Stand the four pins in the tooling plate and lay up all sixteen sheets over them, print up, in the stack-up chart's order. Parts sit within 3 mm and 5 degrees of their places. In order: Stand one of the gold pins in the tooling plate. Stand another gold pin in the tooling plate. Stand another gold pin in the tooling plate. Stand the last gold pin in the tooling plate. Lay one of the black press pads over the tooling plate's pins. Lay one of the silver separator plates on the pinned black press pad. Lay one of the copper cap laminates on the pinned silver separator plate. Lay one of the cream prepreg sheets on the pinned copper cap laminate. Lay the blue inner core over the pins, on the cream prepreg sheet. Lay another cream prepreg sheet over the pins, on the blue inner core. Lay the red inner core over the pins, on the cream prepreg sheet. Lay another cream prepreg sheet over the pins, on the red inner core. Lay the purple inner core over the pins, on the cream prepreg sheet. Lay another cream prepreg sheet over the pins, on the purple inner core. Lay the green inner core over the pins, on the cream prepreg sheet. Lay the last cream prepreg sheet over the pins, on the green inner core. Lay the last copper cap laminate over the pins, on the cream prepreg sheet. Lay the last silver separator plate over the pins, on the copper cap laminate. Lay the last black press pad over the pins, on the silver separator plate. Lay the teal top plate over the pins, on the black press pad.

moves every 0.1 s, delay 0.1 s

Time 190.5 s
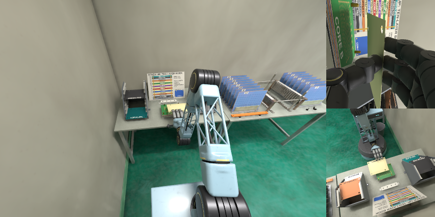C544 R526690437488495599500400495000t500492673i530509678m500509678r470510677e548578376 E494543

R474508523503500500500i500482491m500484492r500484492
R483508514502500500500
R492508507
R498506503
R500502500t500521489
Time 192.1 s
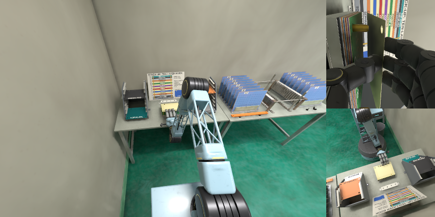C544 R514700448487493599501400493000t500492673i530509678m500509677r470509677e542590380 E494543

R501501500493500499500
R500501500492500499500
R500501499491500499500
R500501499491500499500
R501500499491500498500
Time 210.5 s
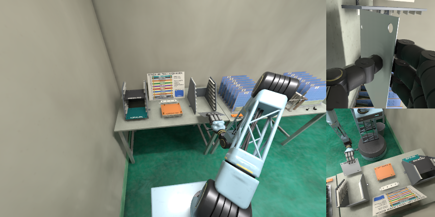C544 R602692425488509599499400509000t500492673i530510678m500510678r470510677e612569350 E494543

R456489500
R450487503t500521489i500482491m500484492
R447486504
R447487504502499500500
R447488504
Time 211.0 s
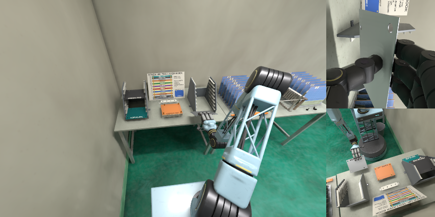C544 R582686424488508599499400508000t500492673i530510678m500510678r470510677e603566354 E494543

R447489506502500500500
R447490509
R448493514502500500500
R449496517503499500500
R451500522504499500500t500520490i500481491m500483492
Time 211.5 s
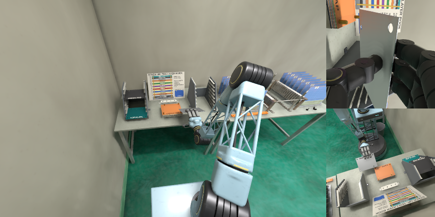C544 R555682429488506599499400506000t500492673i530510678m500510678r470510677e588564360 E494543

R453504526504500500500
R455506530504500500500
R457507531504500500500e478524519
R460508531505500500500
R463508530504500500500
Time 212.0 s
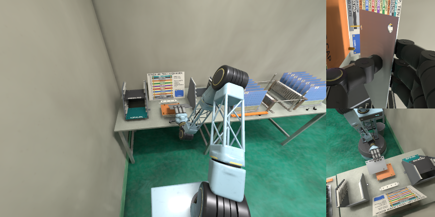C544 R530683443487500599500400500000t500492673i530510678m500510678r470510677e575573370 E494543

R467508525503499500500
R475507519503499500500
R486507511
R493507506
R498504502
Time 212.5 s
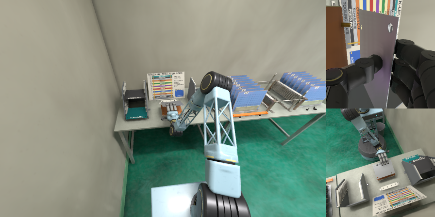C544 R515688454487494599500400495000t500492673i530510678m500510678r470510677e565584377 E494543

Rt500519490i500481490m500483491r500484492
hold
hold
hold
R500505500501501499500
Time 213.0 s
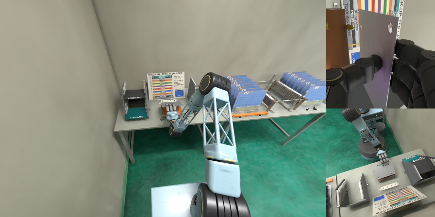C544 R514689455487495599500400495000t500492673i530510678m500510678r470509677e565585377 E494543

R500511500
R499514500
R500510500500500499500t500519491
R500506499499500498500
R500505499496500498500
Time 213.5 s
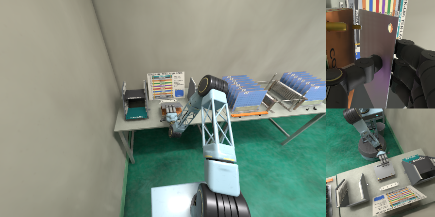C544 R514694455488495599499400495000t500492673i530510678m500510677r470509677e564589379 E494543

R500504498494501499500
R500502498493501499500
R500502498492500499500
R501502498491500499500
R501501498491500499500
